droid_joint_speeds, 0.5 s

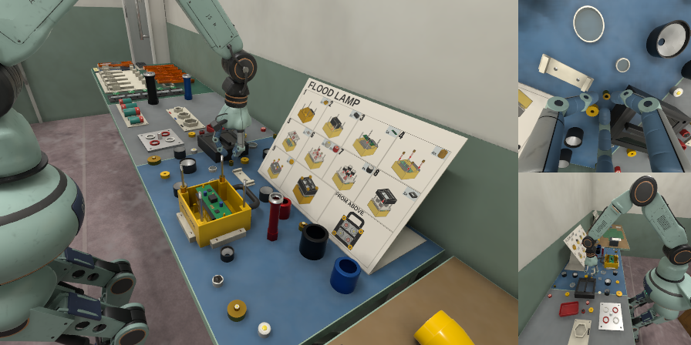R joints 4 32 103 5 40 -98, 462 -27 50, -6 5 -100, 0 100 5, 22, tips 0 -19 146, 16 10 146, -16 9 146. Torso joints 255. Base. Camera 123 -700 459, 46 71 -53, 85 -52 5

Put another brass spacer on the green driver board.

[-0.01, 0.03, -0.01, 0.00, -0.02, 0.02, 0.85, 0.000, 0.002, 0.000, -0.003, -0.002, -0.001, 0.003, 0.000, -0.001, 0.000, 0.000, 0.000, 0.000]
